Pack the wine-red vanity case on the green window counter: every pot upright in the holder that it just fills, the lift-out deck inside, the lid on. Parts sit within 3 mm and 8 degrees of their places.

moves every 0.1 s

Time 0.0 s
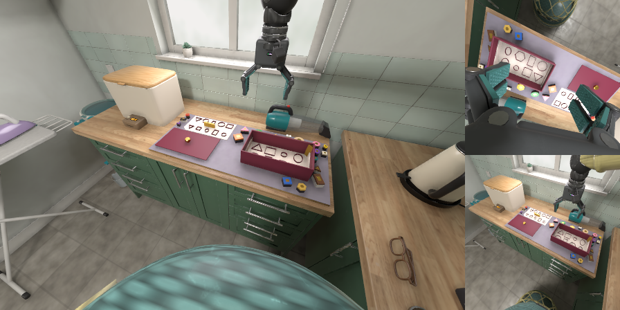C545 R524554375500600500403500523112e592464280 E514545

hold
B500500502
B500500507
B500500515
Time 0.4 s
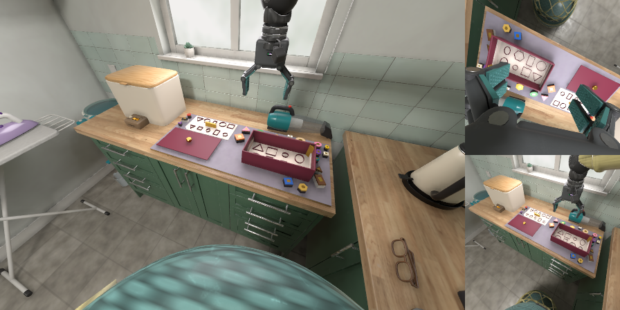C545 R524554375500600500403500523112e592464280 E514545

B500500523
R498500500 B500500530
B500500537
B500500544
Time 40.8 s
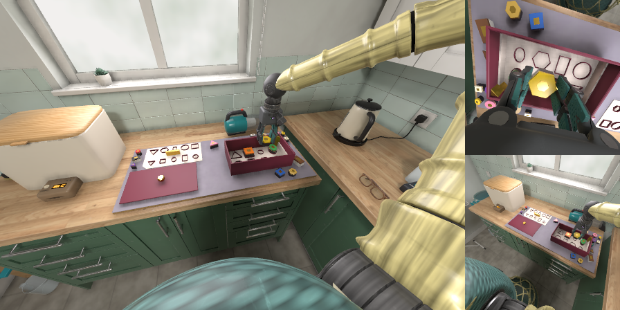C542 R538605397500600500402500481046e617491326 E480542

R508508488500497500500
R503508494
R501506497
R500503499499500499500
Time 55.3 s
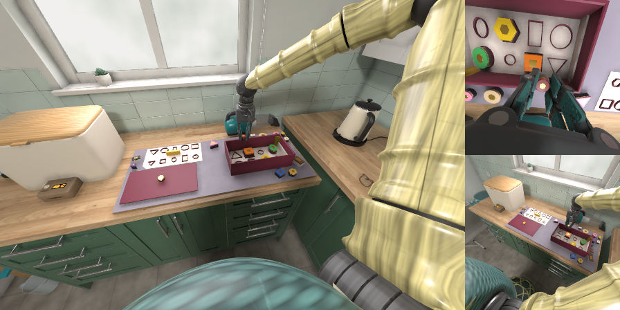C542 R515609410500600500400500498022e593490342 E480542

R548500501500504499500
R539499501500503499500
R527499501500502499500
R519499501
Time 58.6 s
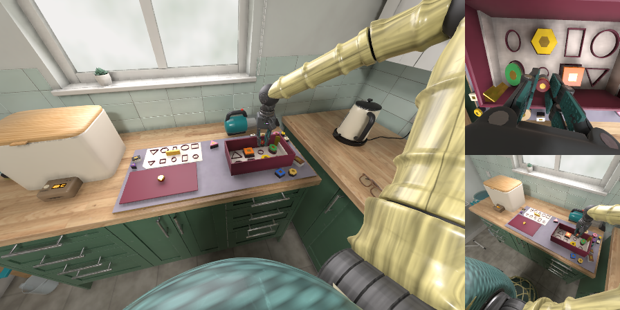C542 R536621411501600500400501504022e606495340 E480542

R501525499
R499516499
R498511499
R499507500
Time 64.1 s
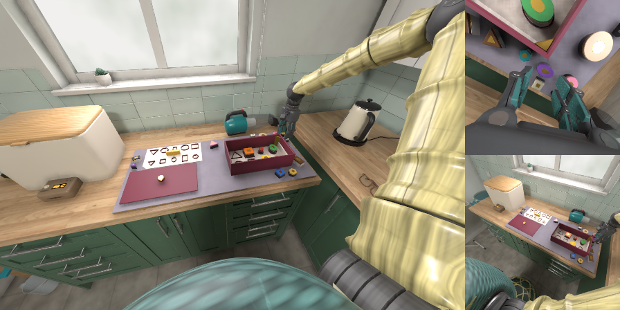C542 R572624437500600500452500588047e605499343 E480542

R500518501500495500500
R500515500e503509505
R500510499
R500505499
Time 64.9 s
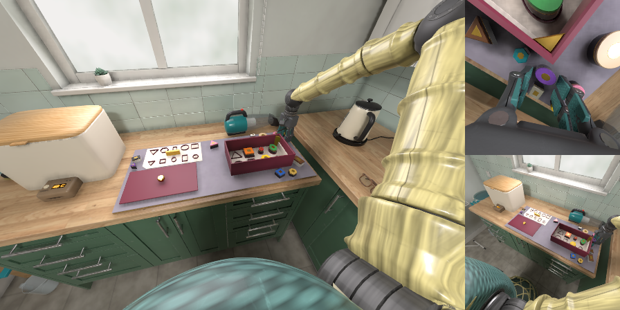C542 R572632437500600500447500585047e606503346 E480542

hold
hold
hold
hold
hold
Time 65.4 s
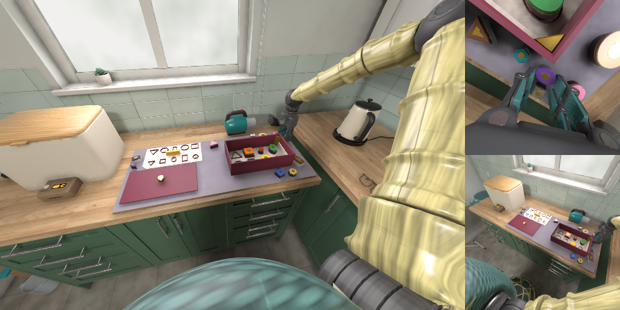C542 R572632437500600500447500585036e606503346 E480542

R499492500500500500490
R499484500
R499472499
R499464499e504487486
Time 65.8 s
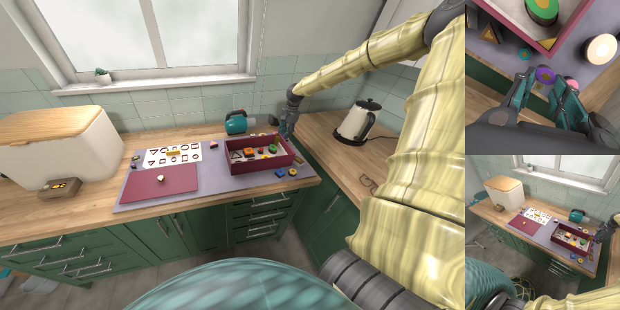C542 R572624437500600500447500585036e606500343 E480542

R499459499500499500500e506486484
R500459499500497500500e505487485
R499469498499491500500
R497481496499485500500
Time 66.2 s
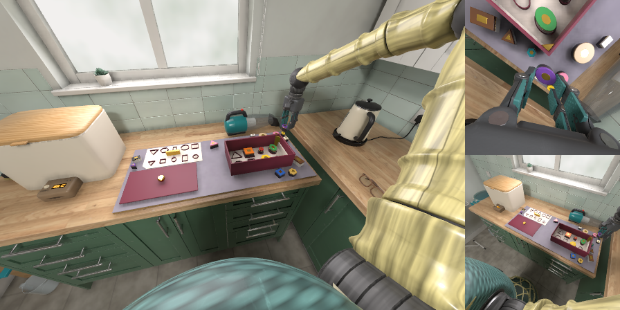C542 R572609437500600500439500579036e609495337 E480542

R496490494500482500500
R495492492500482500500
R495494489500482500500e513503493
R495495489500482500500e514504493
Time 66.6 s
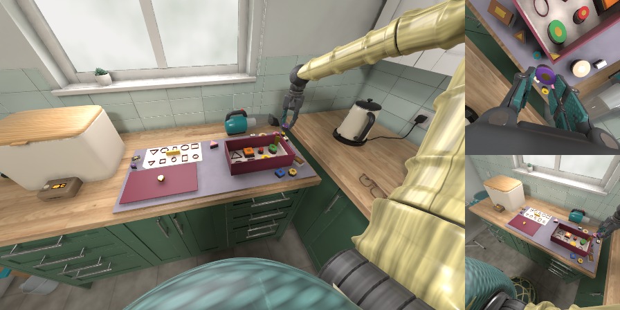C542 R570606433500600500420500560036e613495334 E480542

R494496490500481500500e512504494
R493498490500481500500e510504495
R493499490500482500500e510504495
R494498489500482500500e510504495
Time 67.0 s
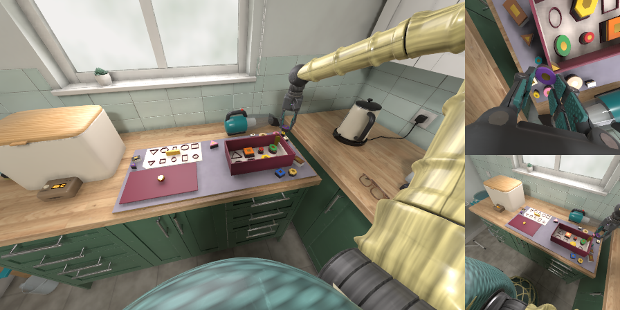C542 R568605428500600500406500535036e618497331 E480542

R495498490500482500500e510505496
R495499490499482500500e510506496
R495500490499482500500e510506497
R494499490500482500500e510505496
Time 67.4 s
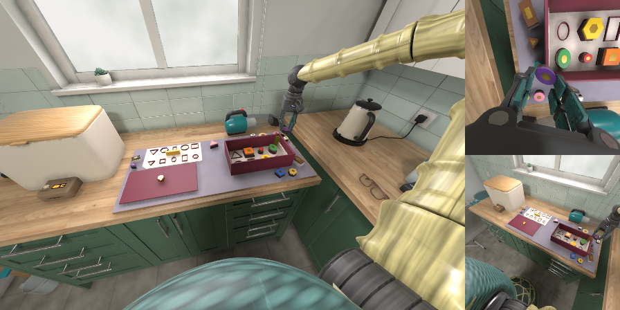C542 R566605424500600500400500508036e622499330 E480542

R494499490500482500500e510505496
R495500490500482500500e509506497
R495499491500482500500e509506497
R495499491500482500500e509507497
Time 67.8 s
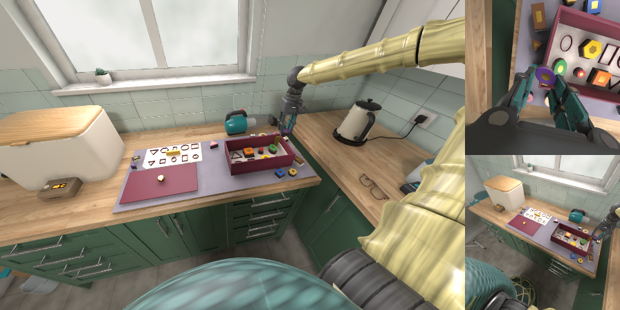C542 R564605420500600500402500480036e627502328 E480542

R495500490500482500500e509507497
R495500490500482500500
R494499490500482500500
R494499491500482500500
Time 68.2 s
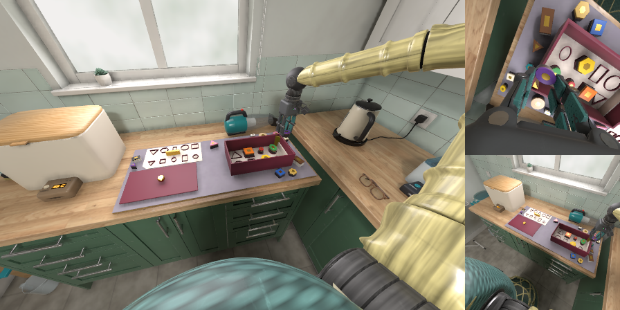C542 R562605417500600500410500457036e630504327 E480542

R495499491500481500500e509508498
R495500490500482500500e509509498
R495500490500482500500e508508498
R495499491500482500500
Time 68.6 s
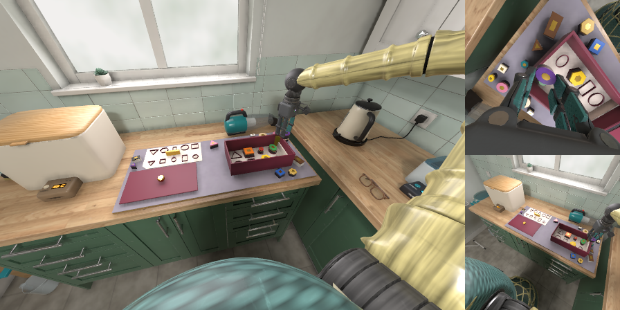C542 R560605412500600500427500431036e634507326 E480542

R494499490499482500500
R495500490499482500500
R495500490500482500500
R495499490500482500500e508509498
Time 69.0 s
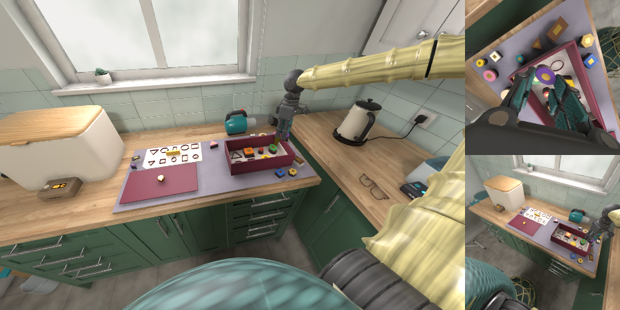C542 R558605409500600500446500416036e636509325 E480542

R494499490500482500500
R494500490500482500500
R494500489500481500500
R494500489500481500500
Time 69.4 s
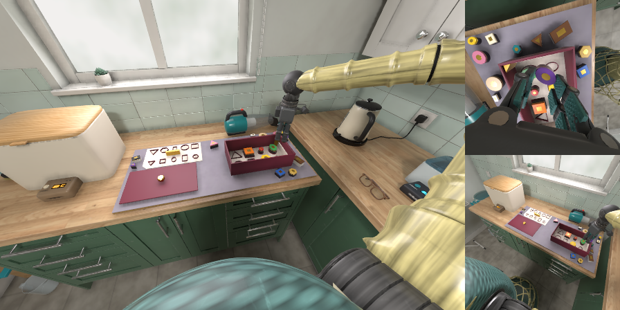C542 R556605404500600500475500403036e639512324 E480542

R495500489500482500500e507509499
R495501489500482500500
R494502489500482500500
R493503488500482500500
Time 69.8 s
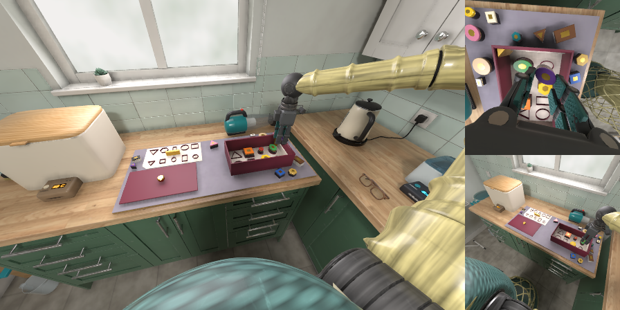C542 R553605399500600500502500400036e641515323 E480542

R494505489500483500500
R496507491499484500500e505510502
R498508495499490500500e505509502
R499507498500495501500e502505501
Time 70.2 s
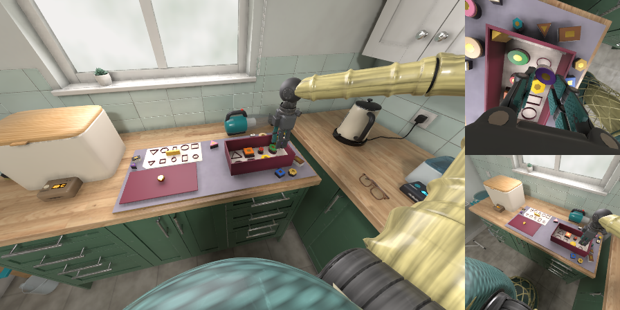C542 R552609396500600500521500402036e643518324 E480542

Re500501500
R498499499
hold
hold
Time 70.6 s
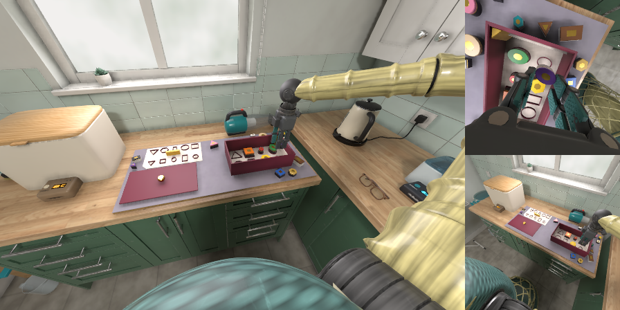C542 R552609396500600500522500403036e643519324 E480542

hold
hold
hold
R492499498
R484499495
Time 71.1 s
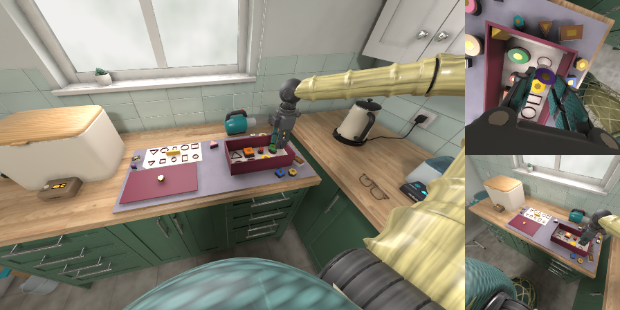C542 R551609396499600500522500402036e642518324 E480542

R473499492500500499500e482486512
R463500489e475483516
R454500488e467479519
R449499486e463478520
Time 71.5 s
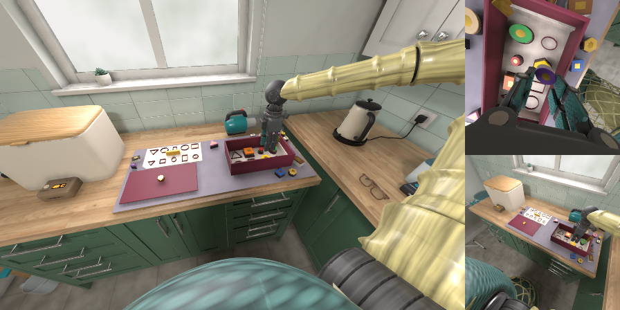C542 R536609391501600500522500402036e631510331 E480542

R446499485e459478521
R444499485e456480521
R444500486e455482520
R444499486e453483519
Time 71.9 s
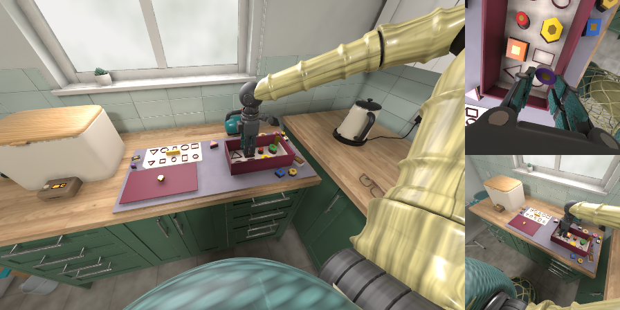C542 R512609385501600500522500403036e611500340 E480542

R445499486e453485517
R445500485e452487516
R446500485e452489514
R448501486e452491513
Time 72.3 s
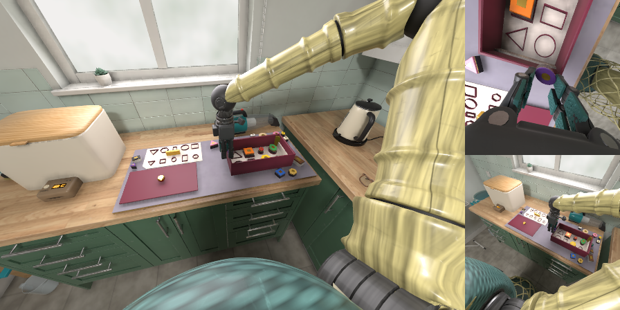C542 R492609379501600500522500403036e589494347 E480542

R455509489e457496513
R465518491e462502513
R477529494e470508514
R486537497e475512515
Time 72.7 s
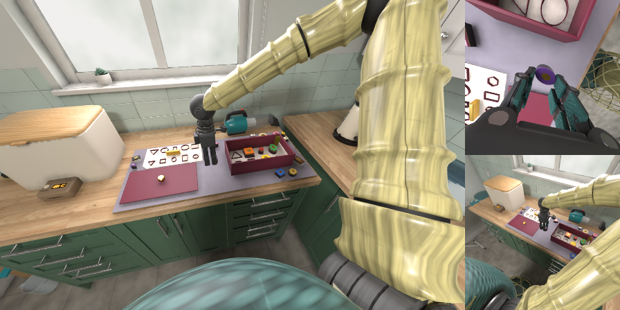C542 R473617374501600500522500403036e572494353 E480542

R494535499e482512513
R499529500e488510510
R500520500e493507507
R500513500e495505505
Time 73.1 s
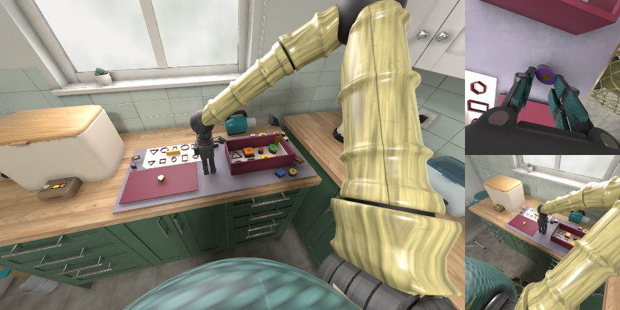C542 R471630374500600500522500403036e565498358 E480542

R500508500
R500505500
hold
R501500500
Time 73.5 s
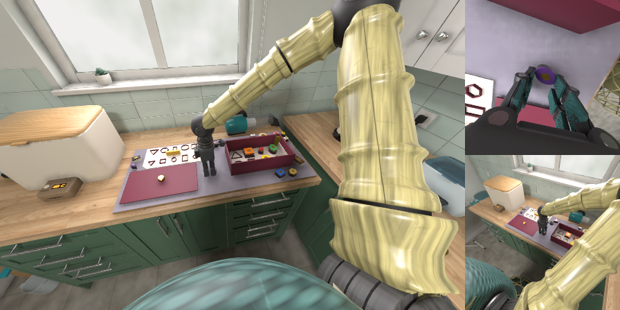C542 R471633374500600500522500403036e564499359 E480542

hold
hold
R499500499500500500510
hold
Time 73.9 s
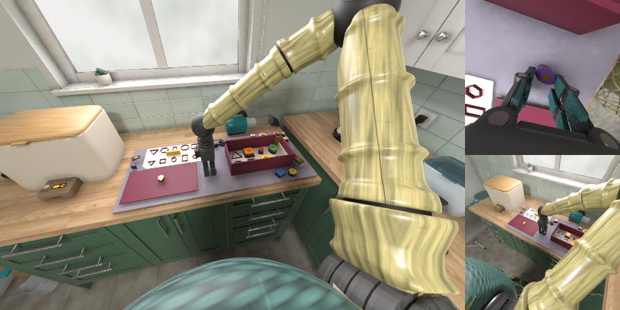C542 R472633374500600500522500403039e564499359 E480542

hold
R500500500
hold
hold
R499493500
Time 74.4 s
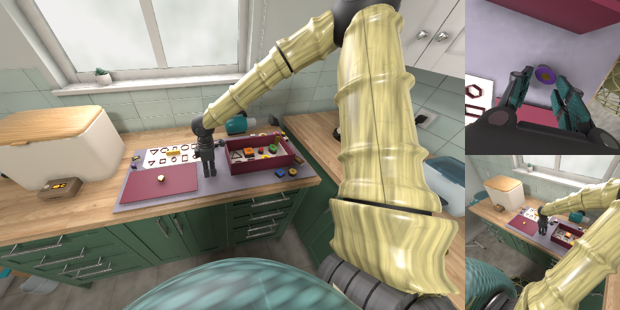C542 R472632374500600500522500403046e564499359 E480542

R499485500500501500500
R500476499500504500500
R501471499500508500500e510487488
R501467500500513500500e511485486
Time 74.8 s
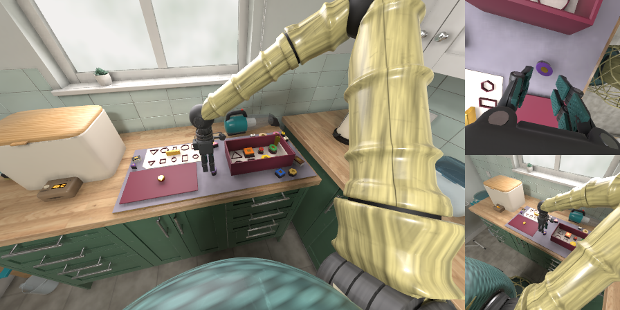C542 R472622374500600500514500401046e568495355 E480542

R503470501500515499500e509484485
R508480502500514499500
R512493503500512500500
R509508503500508500500
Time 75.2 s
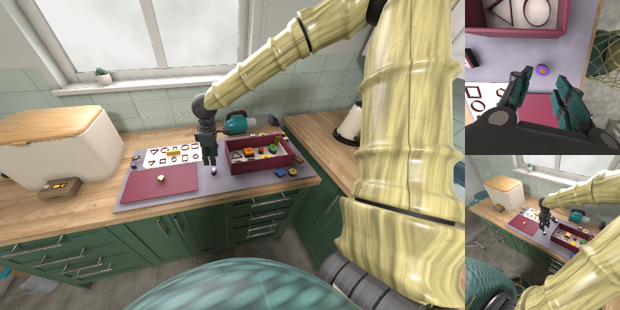C542 R476615375500600500494500400046e572490349 E480542

R504519501
R500521500
R500515500
R500509499
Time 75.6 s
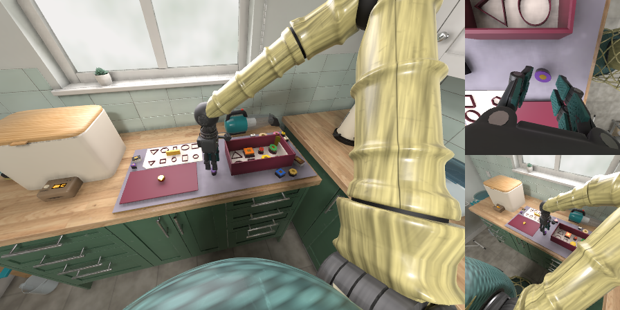C542 R476623375500600500493500400046e569491351 E480542

R500506499
hold
R499501500
hold
hold
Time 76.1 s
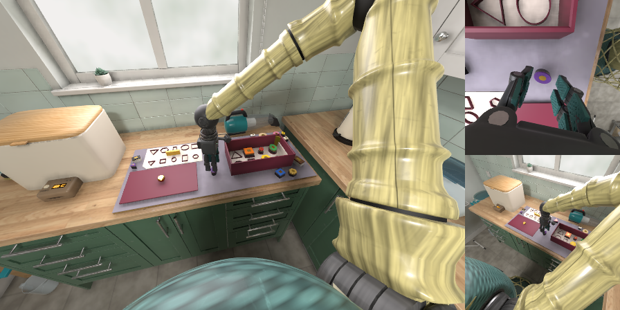C542 R476624375500600500493500400046e568492352 E480542

hold
hold
hold
R499508499500501497500e489502504
R498516499501502495500e477503506
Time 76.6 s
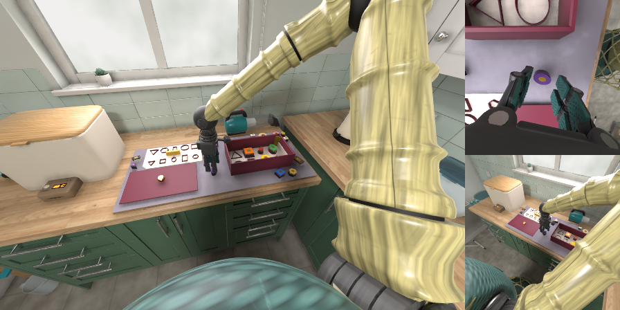C542 R476625375502600500492500400046e566492353 E480542

R498519500501502496500
R500515500
R501510500
R500506500
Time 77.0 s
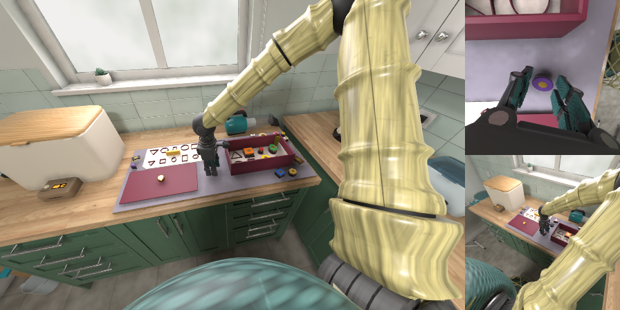C542 R475632375505600501490501400046e559494355 E480542

hold
hold
R500500499500499500481
hold
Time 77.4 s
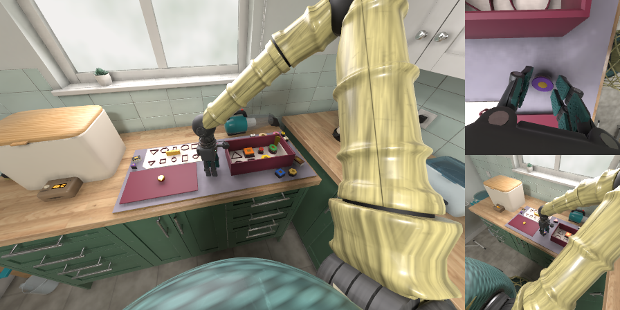C542 R475633375505600501491501400041e559494355 E480542

hold
hold
hold
hold
R500492500
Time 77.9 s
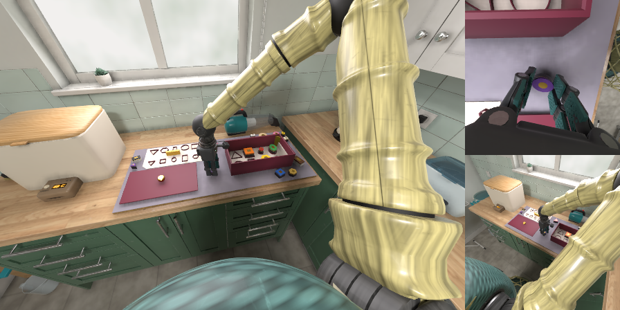C542 R475633375505600501491501400036e559494355 E480542

R500484500
R500473499e512491491
R499465499e515489488
R500459500e517487485
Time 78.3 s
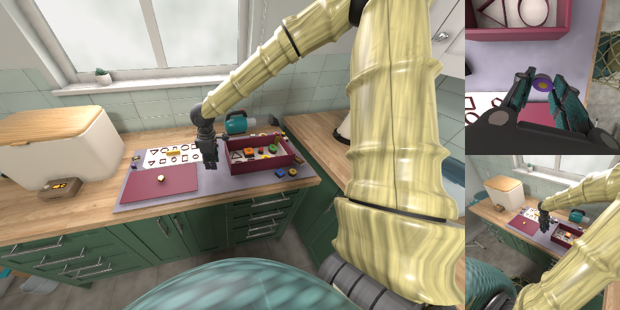C542 R475620375505600501491502400036e564490351 E480542

R501457500e518487484
R508465502e521491487
R517476505500498500500e525497490
R530486509499496500500e535503492
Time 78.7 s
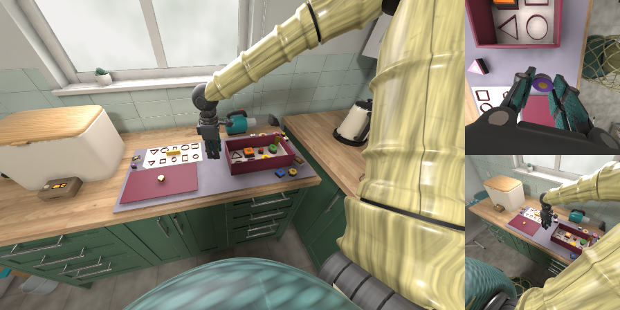C542 R479607376505600501492502400036e574486345 E480542

R541493511499496500500e544507492
R549497512500495500500e549511491
R552499513500494500500e552514490
R552500513499494500500e551516488
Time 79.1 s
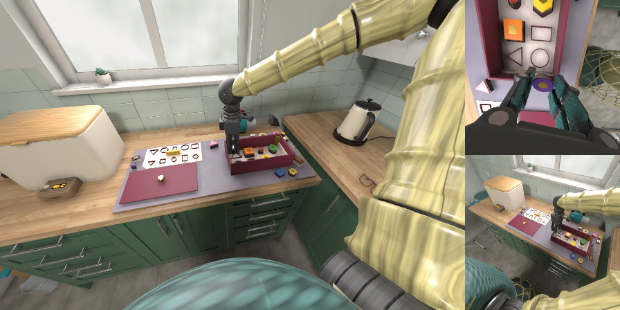C542 R502605382504600501501501400036e596491341 E480542

R552500513499494500500e550518486
R552500513500494500500e550520484
R552500513500494500500e548521483
R553500514500494500500e547523482
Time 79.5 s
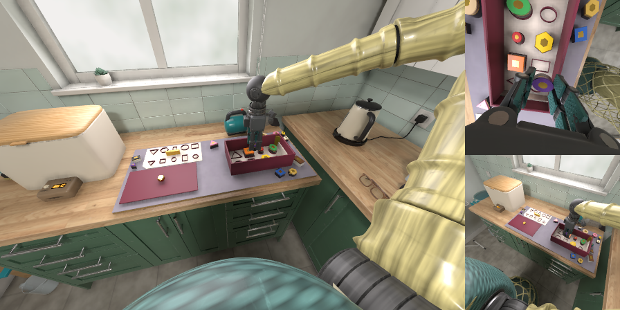C542 R522604387502600500509500400036e618500334 E480542

R552500514500494500500e545524480
R552500514500494500500e542526480
R551500513500494500500e539527480
R543502512500495500500e530523484
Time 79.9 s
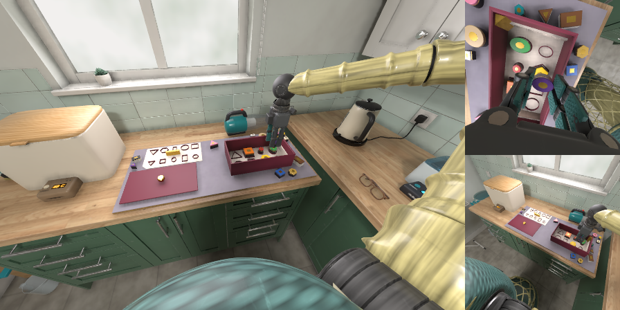C542 R547605394500600500519500402036e638512326 E480542

R534505509500497499500e522519488
R523507506500498499500
R514507504
R507507502
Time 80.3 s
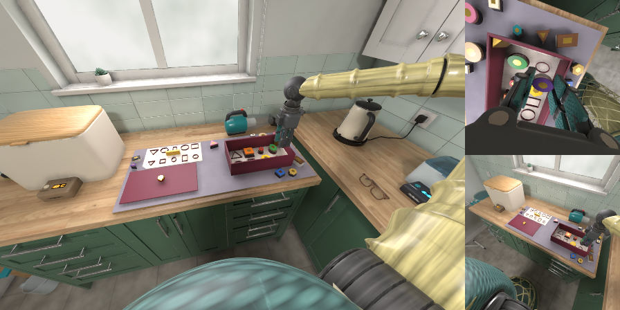C542 R556608397500600500522500402036e645519322 E480542

R502506500
hold
hold
hold
R499500500
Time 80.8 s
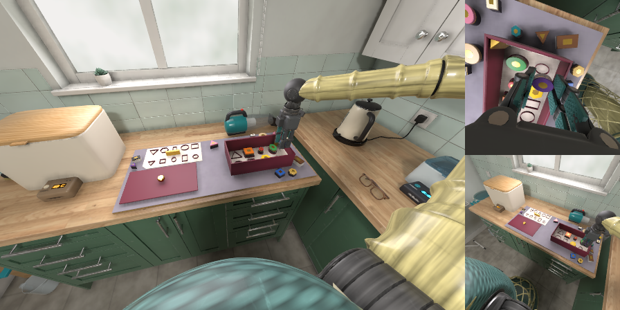C542 R557609397500600500522500402036e645520322 E480542

hold
hold
hold
hold
R499508500501499500500
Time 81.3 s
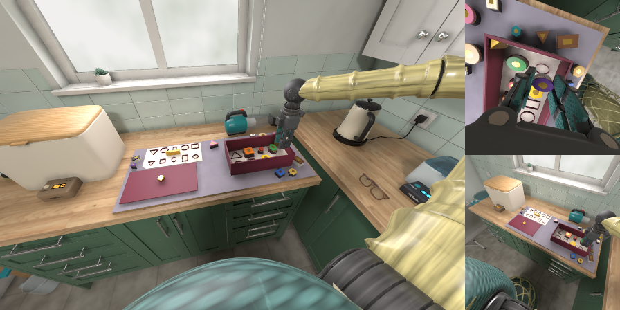C542 R557609397500600500522500402036e645519322 E480542

R498518499
R498529499e498508509
R499535499e497511512
R500533500500500500500e497510511
